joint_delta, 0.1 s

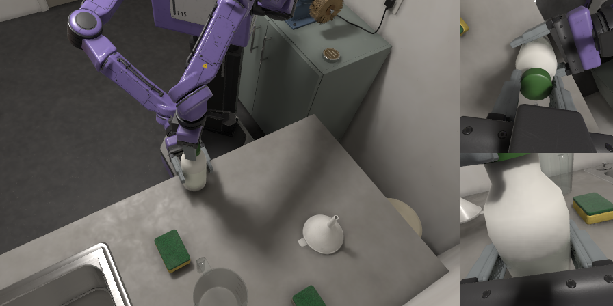R joints 87 10 66 85 -31 42 109, 620 146 82, 75 64 -17, 65 -76 0, 73. L joints 137 -12 3 66 31 -84 -54, 607 135 185, 0 0 -100, -100 -7 0, 40. Torso joints 786. Camera 1096 318 978, -53 -9 -84, -26 96 6

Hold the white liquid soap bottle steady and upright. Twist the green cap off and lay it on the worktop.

R500500500501500501500490 L504486479502528496872460
